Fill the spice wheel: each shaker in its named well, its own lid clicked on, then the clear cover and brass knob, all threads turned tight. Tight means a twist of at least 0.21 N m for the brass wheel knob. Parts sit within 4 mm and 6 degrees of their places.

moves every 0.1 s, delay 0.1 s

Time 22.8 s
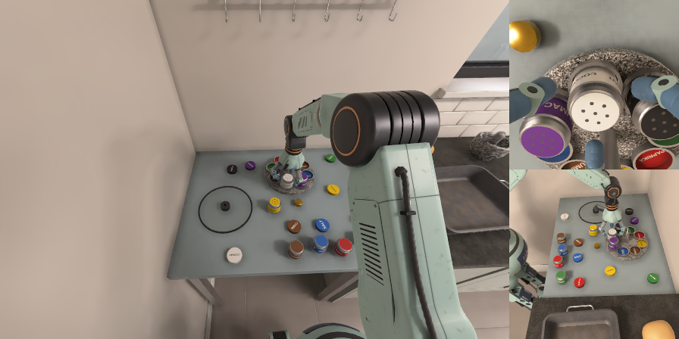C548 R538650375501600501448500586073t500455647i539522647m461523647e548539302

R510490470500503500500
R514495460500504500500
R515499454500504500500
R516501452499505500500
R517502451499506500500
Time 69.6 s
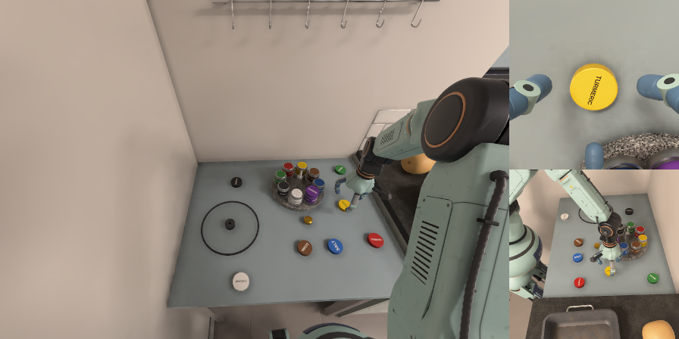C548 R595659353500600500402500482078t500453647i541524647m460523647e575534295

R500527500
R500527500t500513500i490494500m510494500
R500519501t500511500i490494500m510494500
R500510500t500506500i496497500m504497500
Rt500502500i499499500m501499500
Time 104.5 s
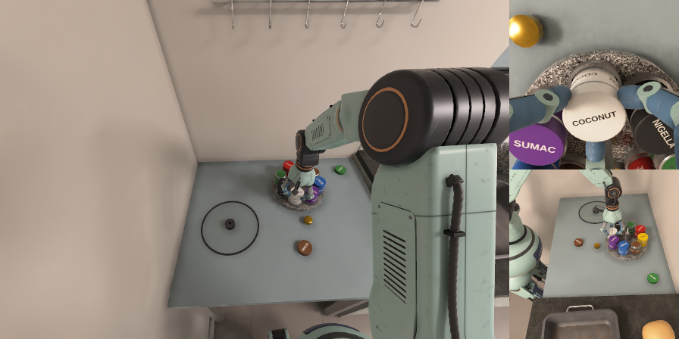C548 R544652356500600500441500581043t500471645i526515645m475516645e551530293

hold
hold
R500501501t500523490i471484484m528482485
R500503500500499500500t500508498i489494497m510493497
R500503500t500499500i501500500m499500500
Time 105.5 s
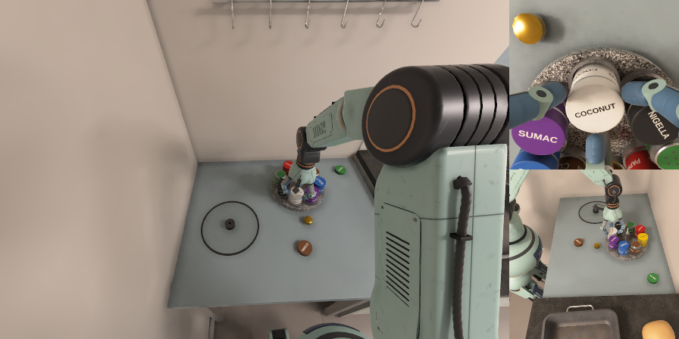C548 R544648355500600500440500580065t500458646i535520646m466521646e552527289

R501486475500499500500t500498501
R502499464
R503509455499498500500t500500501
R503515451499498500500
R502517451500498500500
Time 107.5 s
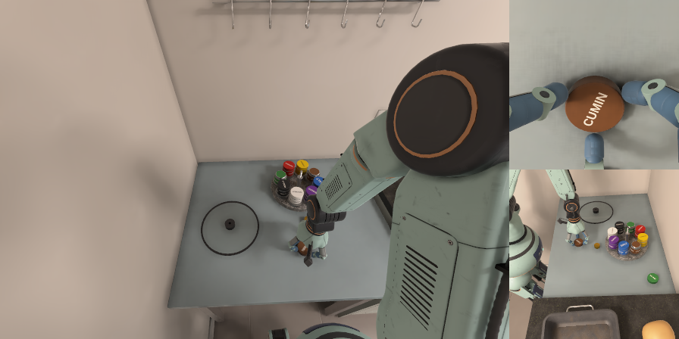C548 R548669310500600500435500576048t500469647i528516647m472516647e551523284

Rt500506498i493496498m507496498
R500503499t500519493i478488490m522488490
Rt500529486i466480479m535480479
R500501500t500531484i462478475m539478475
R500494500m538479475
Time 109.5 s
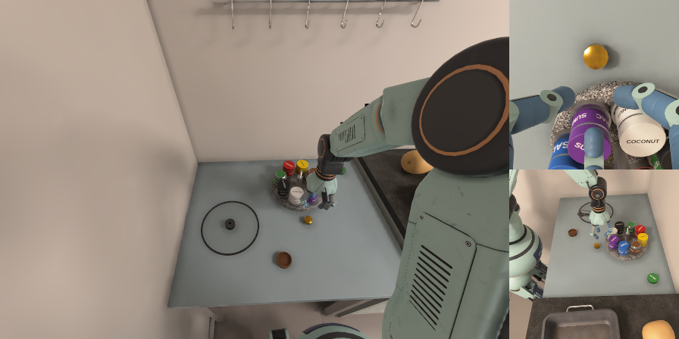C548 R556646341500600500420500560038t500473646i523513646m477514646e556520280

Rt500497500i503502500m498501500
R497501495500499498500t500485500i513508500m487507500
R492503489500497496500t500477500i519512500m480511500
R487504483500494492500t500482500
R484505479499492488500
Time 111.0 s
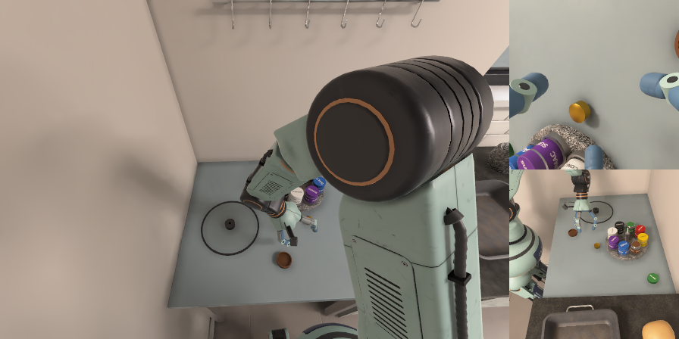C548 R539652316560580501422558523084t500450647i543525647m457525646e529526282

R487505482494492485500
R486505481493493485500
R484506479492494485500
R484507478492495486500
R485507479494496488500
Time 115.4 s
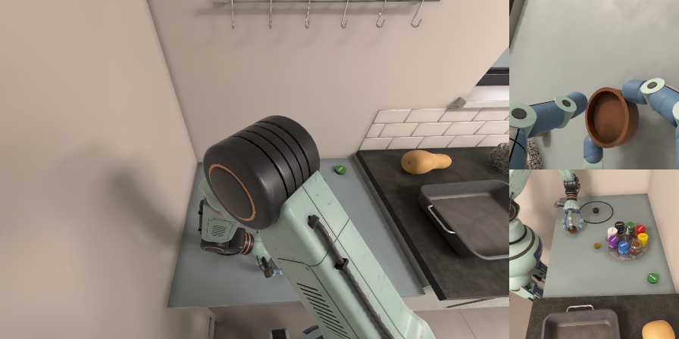C548 R530658300577564501436577499041t500485647i531517648m468517647e512534281

R504487504500500517500
R504491504500500517500
R504494504500500517500
R505497504500500516500
R505499504500500517500
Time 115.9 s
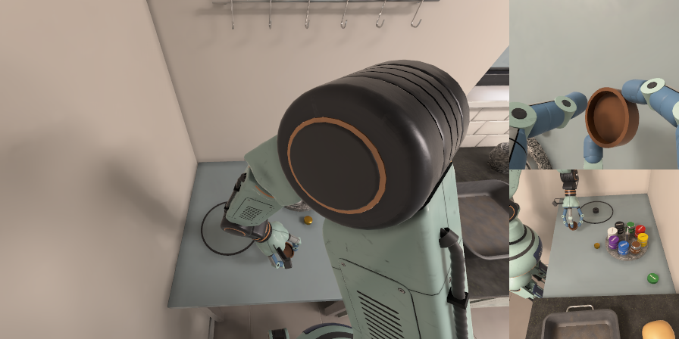C548 R531653302552586501414552499041t500485647i531517648m468517647e530521273

R504500504499500517500
R504502503499500517500
R504504503500500517500
R504505503500500517500
R504505503500500517500
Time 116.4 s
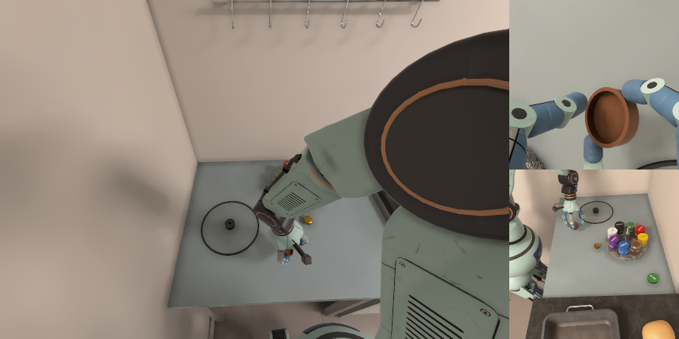C548 R533654304522598500402522498041t500485647i531517648m468517647e542516269

R503506504500500517500
R503508504500500518500
R503508504500500518500
R503508503500500517500
R502508504500499516500
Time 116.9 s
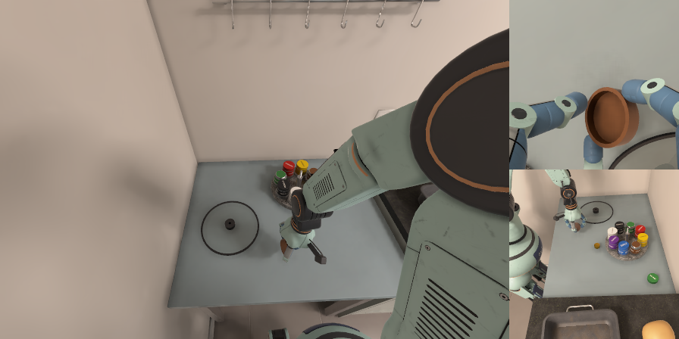C548 R534658306489599500401489499041t500485647i531517648m468517647e550516273

R502509504500499517500
R502509504500500518500
R502509505501500517500
R501509505501500517500
R501508504501500514500
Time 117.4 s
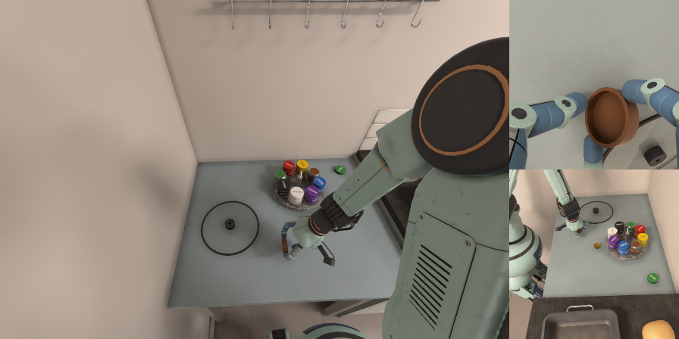C548 R534663308459591499409459499041t500485647i531517648m468517647e559523285

R501506503501499510500
R500507501500499506500
R500507500500500501500
R499504500500500494500
R499500499500500487500
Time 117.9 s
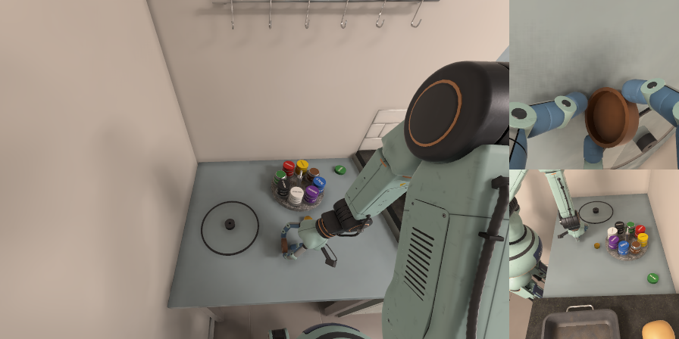C548 R534667309449586499414449499041t500485647i531517648m469517647e562527290

R498498499500500484500
R498498499500500483500
R498498499500500483500
R498498499500500483500
R498498499499500484500
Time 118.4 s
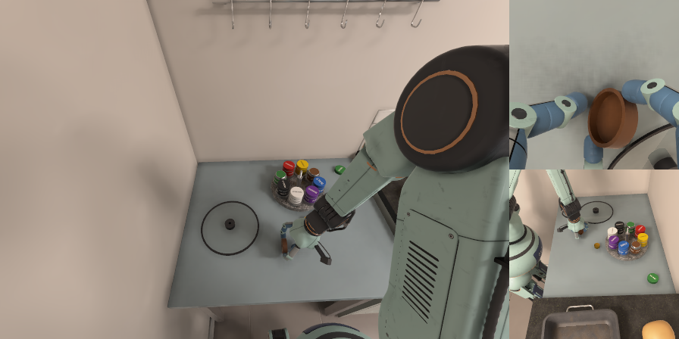C548 R534665309476597500403476499041t500485647i530517648m468518647e551521282

R498499500499500485500
R498499500500500485500
R498499500500500484500
R498499500500500483500
R498499500500500483500
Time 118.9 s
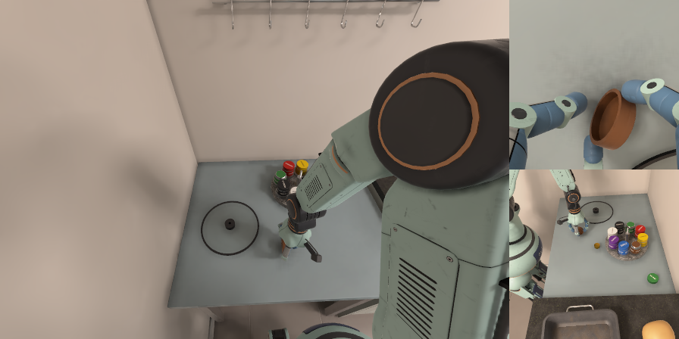C548 R533664309504600500400504498041t500485647i531517648m468517647e542521279

R498499501501500483500
R498499501500500482500
R497499501500501482500
R497500500500501483500
R497500500500500483500
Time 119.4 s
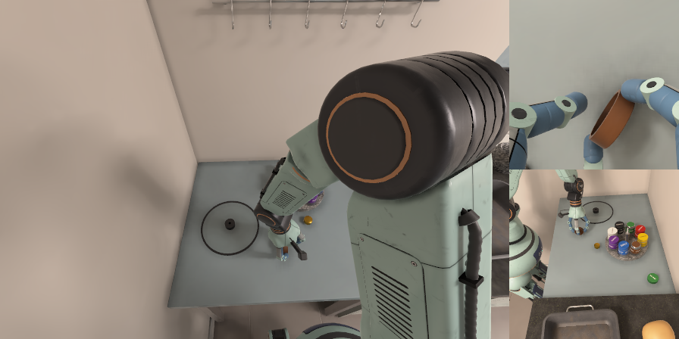C548 R533663309535594500406535499041t500485647i531516648m469517647e531525281

R497500500500500482500
R497500500500500483500
R497500499500500483500
R498500499500500486500
hold
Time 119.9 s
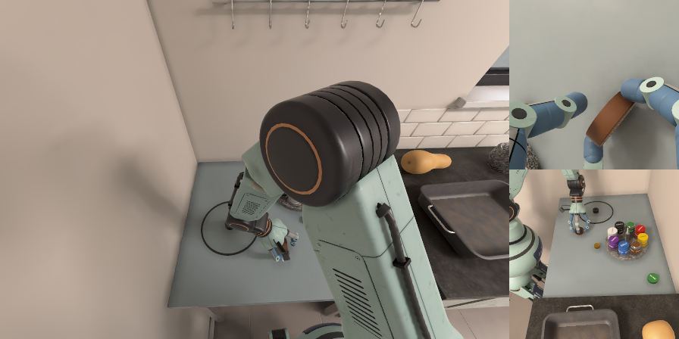C548 R532662309561579501421561499041t500485647i531516648m469517647e518534285

hold
hold
hold
R500501500
hold
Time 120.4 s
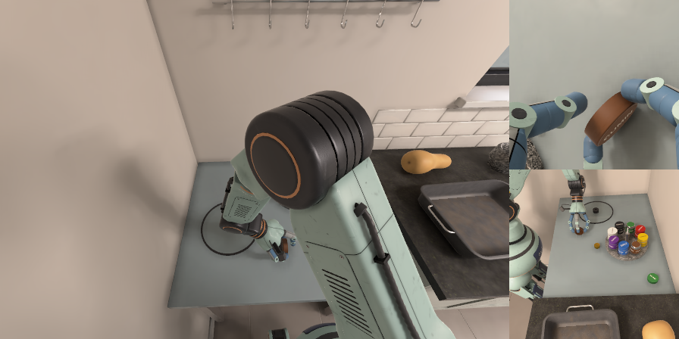C548 R532662309564577501423564499041t500485647i531516648m469517647e518534285

R501501500
hold
hold
hold
Rt500496499
hold
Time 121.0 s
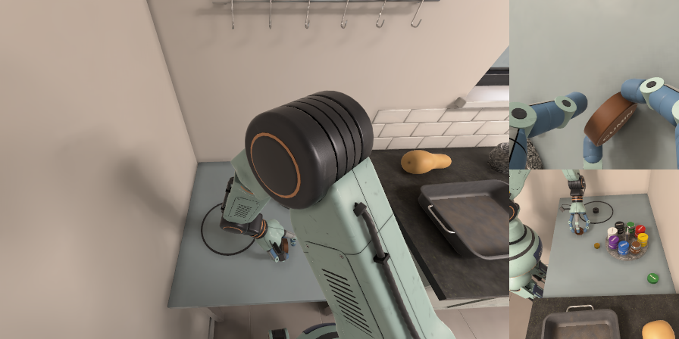C548 R532662309564577501423564499041t500484646i531516648m469517647e518534285

hold
Rt500495499
Rt500494500
Rt500493500
Rt500492501
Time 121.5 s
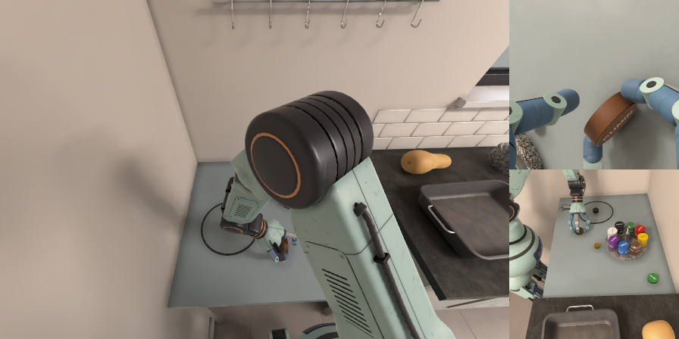C548 R532662309564577501423564499047t500475645i531516648m469517647e518534285

hold
hold
hold
R501495499500500503500
R502489499500500508500
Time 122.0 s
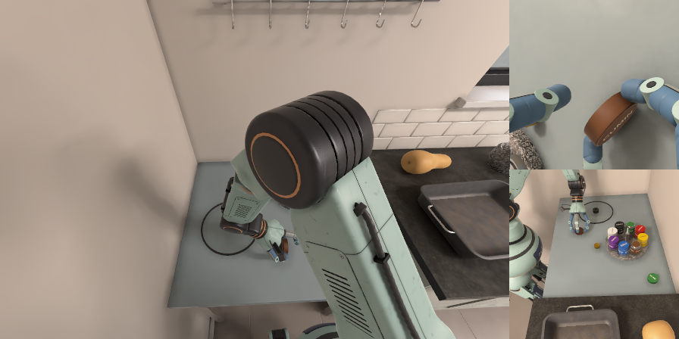C548 R532662309563578501422563499051t500470646i531516648m469517647e519533284

R503488500500500512500
R504491500500500515500
R504495500499500517500
R504498500499500518500
R504501500500500518500
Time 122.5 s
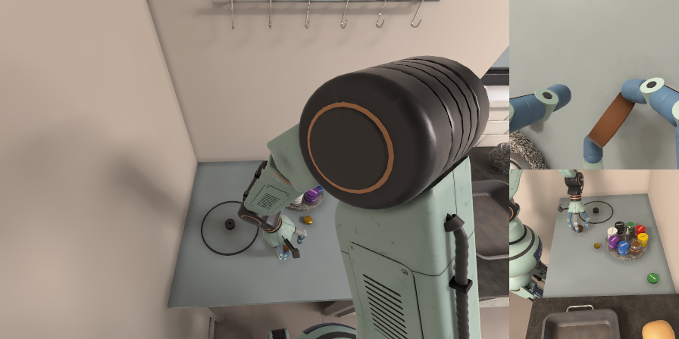C548 R533658309538592500408538499051t500470646i531516648m469517647e533522278

R504503500500500517500
R503505500499500517500
R502506500499500518500
R502507499500500518500
R503507499500500517500
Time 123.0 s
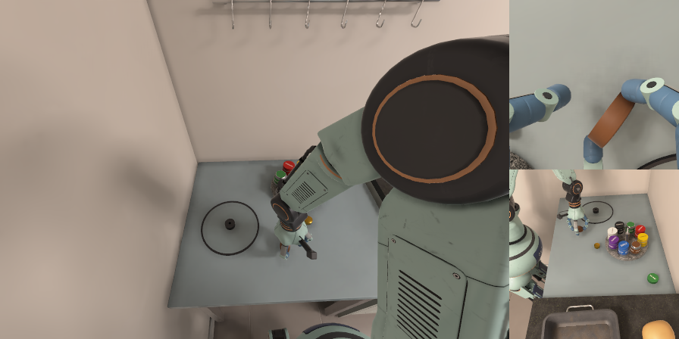C548 R534661309506600500400506499051t500470646i531516648m469517647e544519276

R503507500500500516500
R502507500500500516500
R501506500500500513500
R501505501500499510500
R500506501501499507500
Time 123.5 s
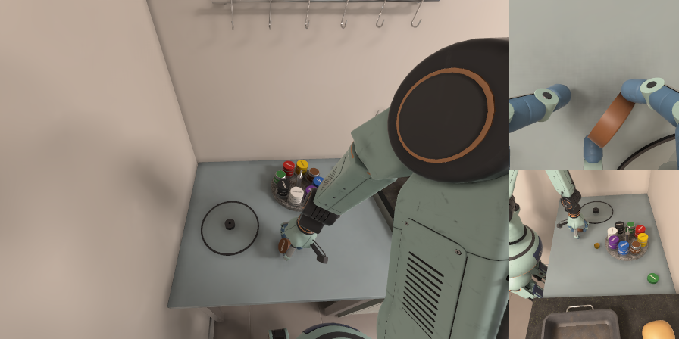C548 R534665309481598499402481499051t500470646i531516648m469517647e551521281

R499507501
R500506499500500497500
R501504499499500491500
R501503499499500488500
R501503500500500487500
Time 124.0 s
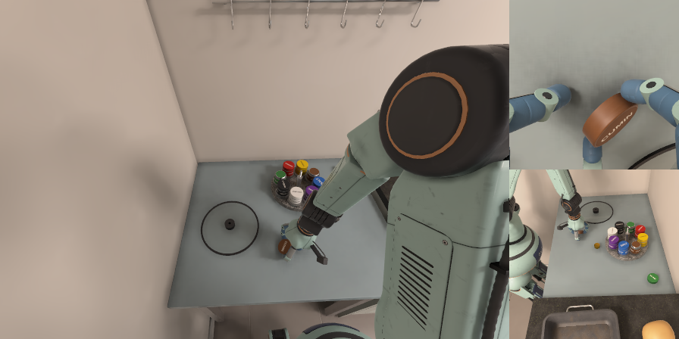C548 R535667309488599499401488499051t500470646i531516648m468516647e549522283

R501503501501500488500
R502504501501500492500
R502505501
hold
R501501500t500493500
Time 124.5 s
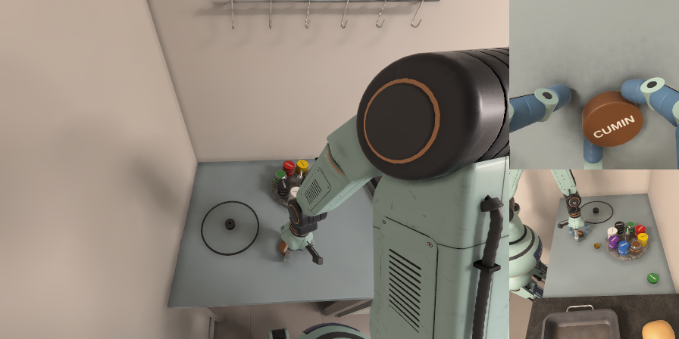C548 R536669309500600500400500499051t500470646i531516648m469517647e545523284

Ri495500499
Ri496499499
Rm504499499
Rt500501500i499500500m502500500
R500499500500499500500i501500500m499500500
Rt500499500i503502500m497502500
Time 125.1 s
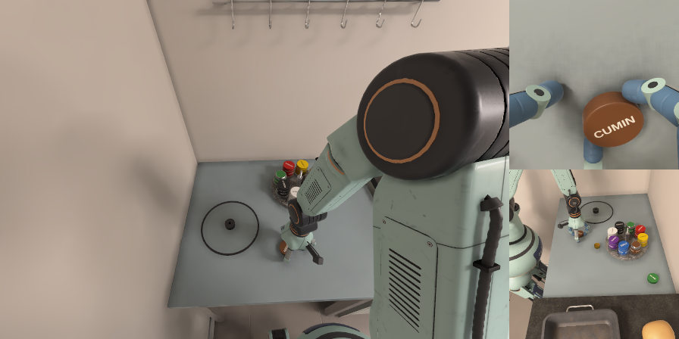C548 R536669309500600500400500499056t500463646i531517647m468517647e545523284

Rt500496500i504503500m496503500
R500500500500499500500t500490500i510507499m491506499
Ri508505499
Rt500494500i505504499m495503499
Ri501501500m499501500
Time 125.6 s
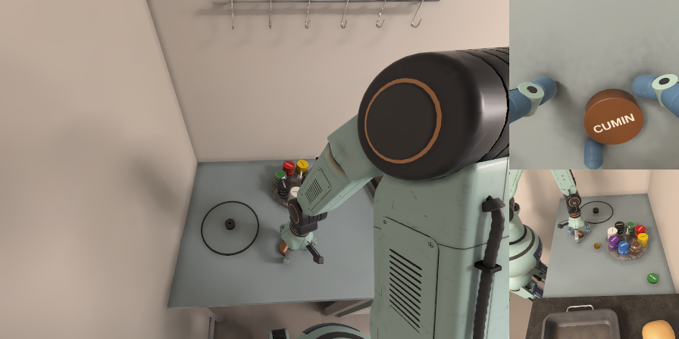C548 R536669309500600500400500497076t500455646i541523647m460523647e545523284

R500494500500499500500
R500487500
R496479499
R492475499500499500500
R490478500
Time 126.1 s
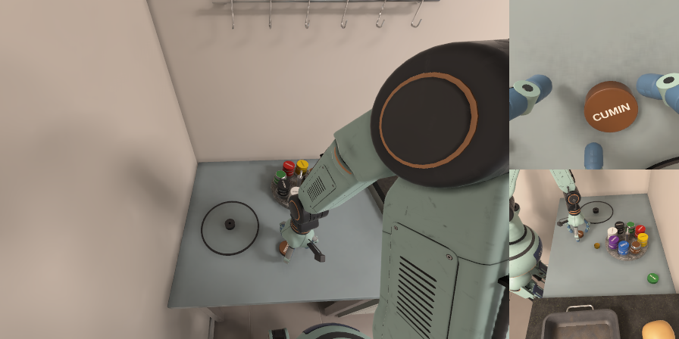C548 R535662309500600500400500496078t500453646i541523647m459523647e546518275

R492486501
R494496501
R497505500
R499506500
hold
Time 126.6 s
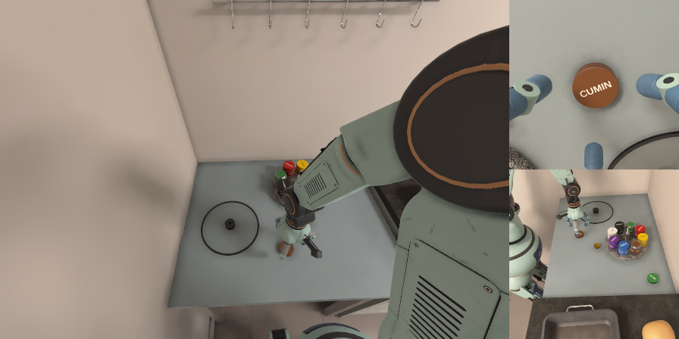C548 R532658309500600500400500495078t500453646i541523647m459523647e546517274

hold
R500500500
hold
hold
R500500501
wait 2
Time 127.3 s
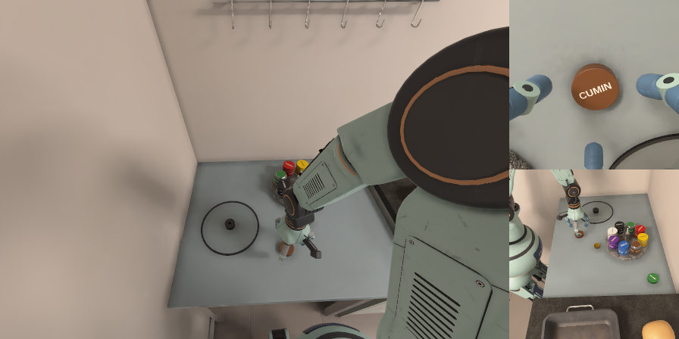C548 R532659309500600500400500495078t500453646i541523647m459523647e546517274

R499514499t500505500i496498500m504498500
R498527499t500512500i489494500m511494500
R499527500t500512500
R500519500t500512500i489494500m511494500
R500510500t500502500i498499499m502499499
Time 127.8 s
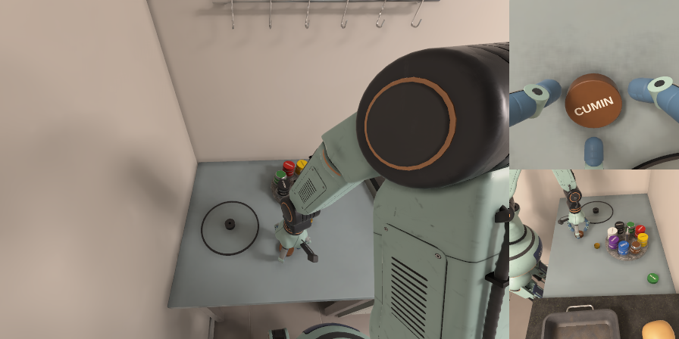C548 R532668309500600500400500496056t500465646i532518647m468518647e543524283

Rt500508498i488493496m512493496
R500502500t500519493i474486489m525486489
Rt500530486i464479478m536480478
R500499500t500531485i463479477m537480477
R500492500t500530485
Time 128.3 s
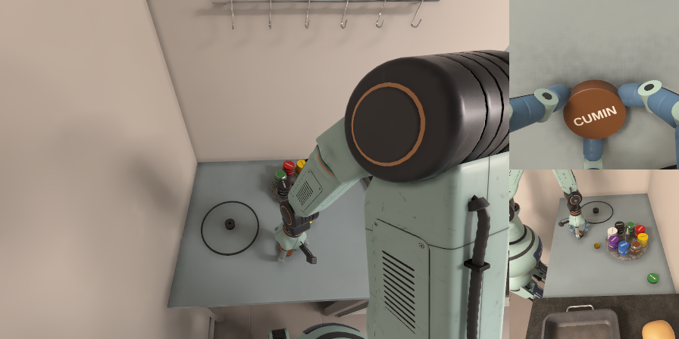C548 R531669309500600500400500495044t500471645i527515645m474514645e542524284

R501482500t500529486
R504469504500501500500
R509460510500503500500
R518463520500504500500
R526472528500505499500
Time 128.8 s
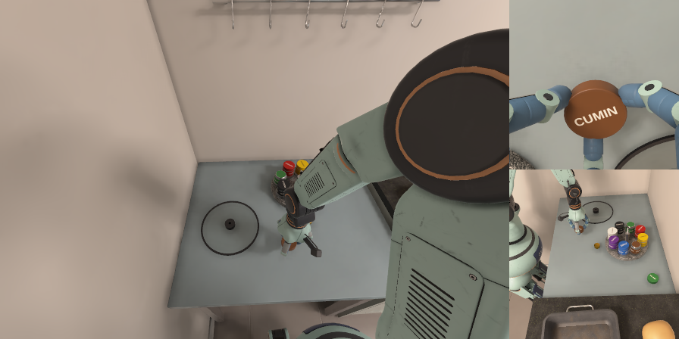C548 R534655313499600500400499498043t500471645i527515645m474514645e549516271

R531481535500506499500
R534488538500507500500
R534493541500507500500
R532495543500507499500
R528496545500508499500
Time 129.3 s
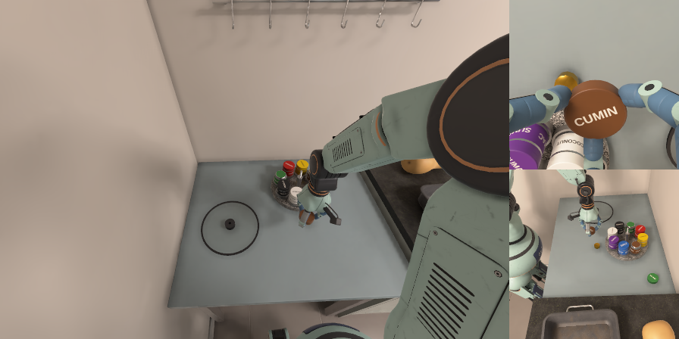C548 R552647333499600500401499511043t500471645i527515645m474514645e555519278

R524496546501508499500
R520495548501507499500
R516495549500507500500
R512496552501507500500
R510496552501506499500i463478476m536482477
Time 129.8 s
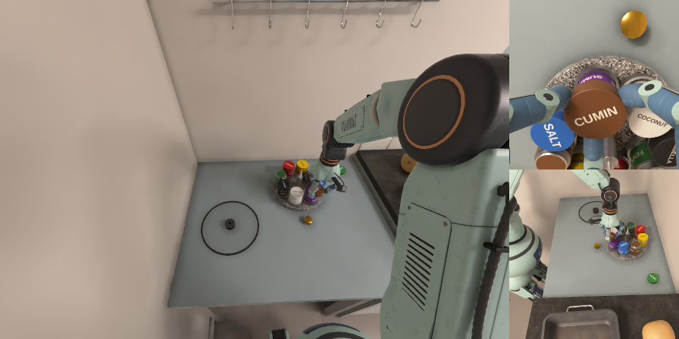C548 R563644359500600499403500525043t500471645i527515645m474514645e560529293

R508498550501505499500
R507500547501504500500
R506504535501503500500
R504507523
R502505511
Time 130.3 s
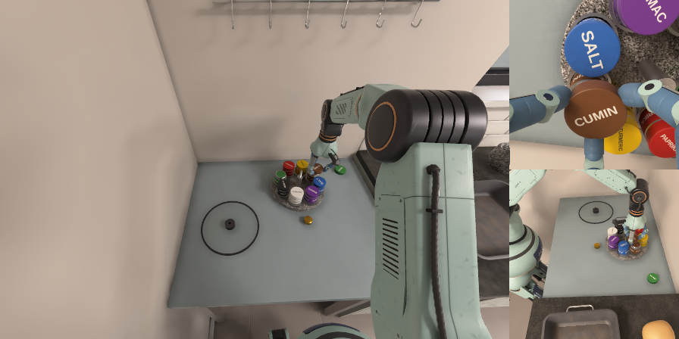C548 R567644383500600499405501532043t500471645i527515645m475515645e561544306

hold
hold
hold
R500507500
R500515500
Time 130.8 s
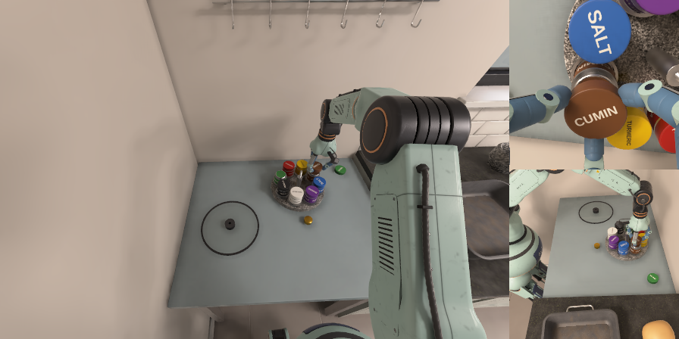C548 R567646385501600500405500532043t500471645i527515645m475515645e561545307

R500516500
R500515500
R500515500
R500514500
R500514500
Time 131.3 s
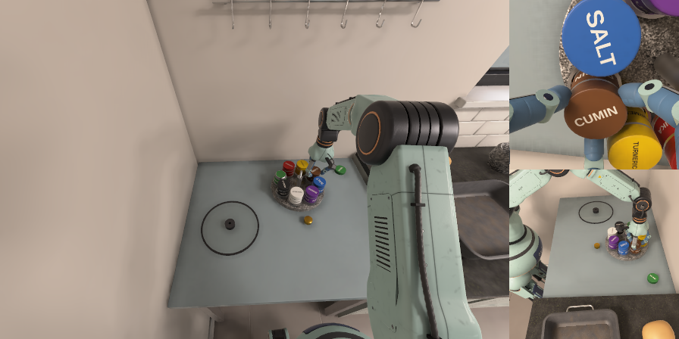C548 R567653385500600501405500532043t500471645i528514645m475515645e561548309

R500515500
R500515500i463480477m535480478
R500514500
R500506499
R500498499
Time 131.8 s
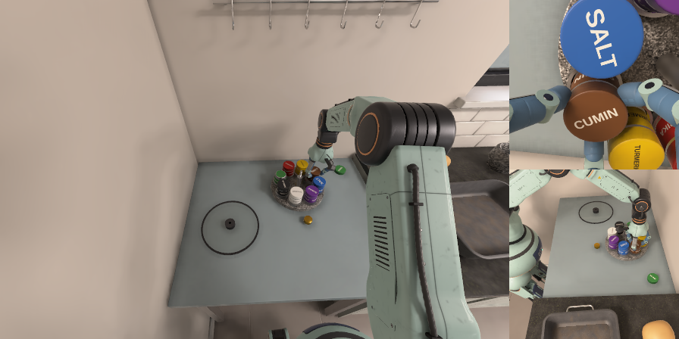C548 R567653385500600501405500532043t500471645i527514645m475514644e562548309

R500497500
hold
hold
R500499500
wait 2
R500499499
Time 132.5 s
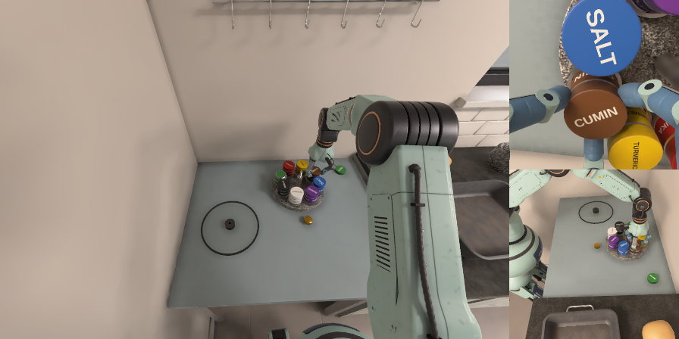C548 R567653385501600500405500532043t500471645i527515645m475514645e561547309

hold
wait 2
R500501500t500515494i480488491m520489491
R500502500t500499500i499500500m501500500
R500501499500501500500t500498500i501501500m498501500
R500499499t500497500i503502500m497502500
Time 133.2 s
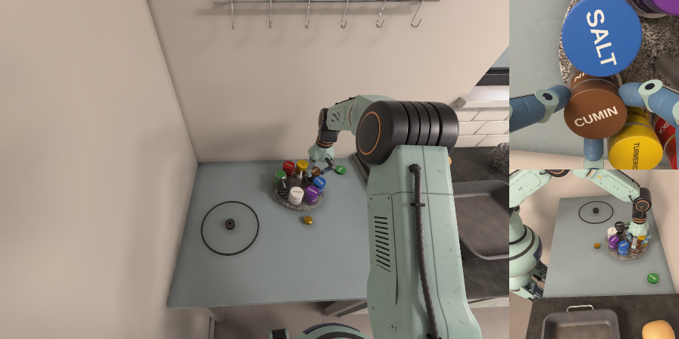C548 R567653385501600501405500532047t500469645i529515646m474515645e561547308

R500492500t500490500i508505500m491506500
R501483501t500484501i513508501m485509501
R505474502t500488501i509506501m489507501
R510470504m494503501
R519480508
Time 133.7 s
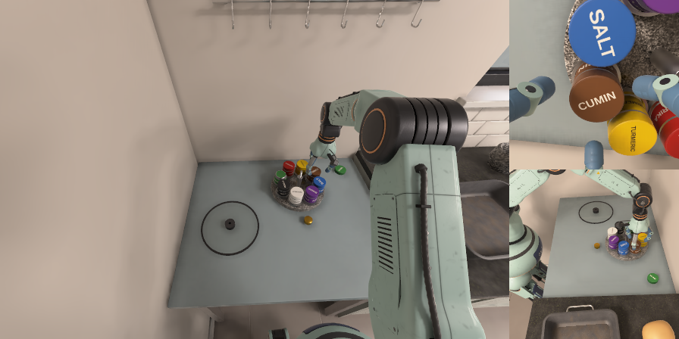C548 R569644385501600501406500533076t500454646i540523647m460523646e562544306

R527494512
R535508516
R540517519
R543521519500501500500
R542522519
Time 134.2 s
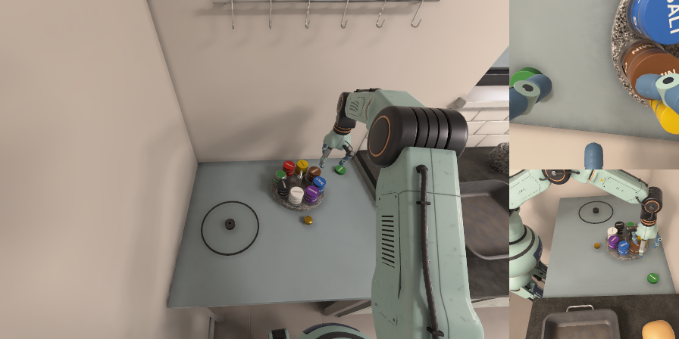C548 R586645393500600500406500533078t500453646i540523647m459523647e572557313

R540522518500500500500
R536522516
R525520512
R514517507
R505509503
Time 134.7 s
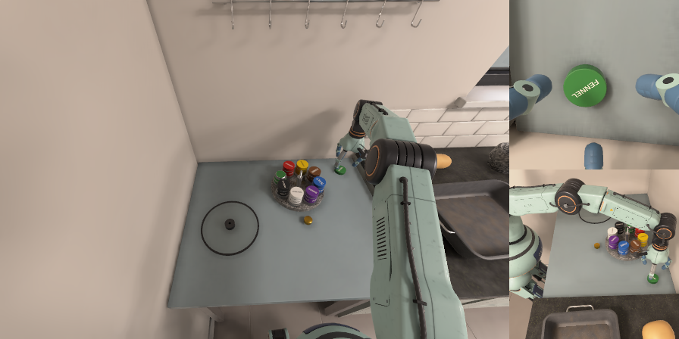C548 R604657401500600499406500533078t500453646i540523647m459523647e581579319

R501503501
hold
hold
hold
hold
R500515501t500512500i490494500m511494500
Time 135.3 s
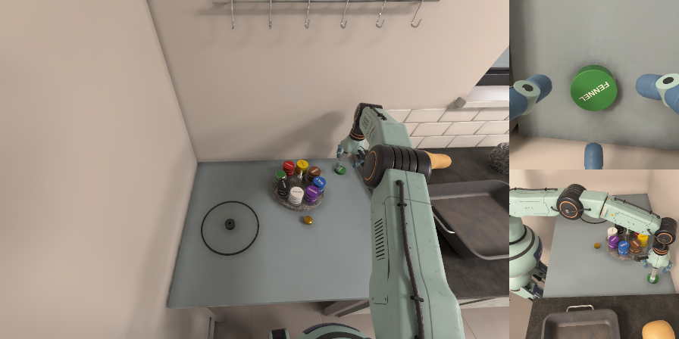C548 R605658402500600500406500533078t500453646i540523647m459523647e581580320

R500529502
R500529502t500512500i489494500m511494500
R500519502t500511500i489494500m510494500
R500509500t500508498i489494497m511494497
Rt500501500i499500500m501500500
